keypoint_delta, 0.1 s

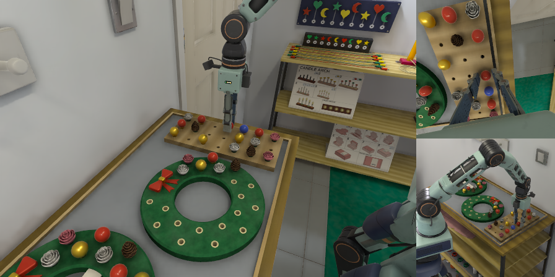R 70 416 654, 0 100 0, 31 0 95, 35. Base. Camera 471, 1 59 81, 100 -1 0

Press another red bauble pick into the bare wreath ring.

R500500500506499519494500481 B500500500
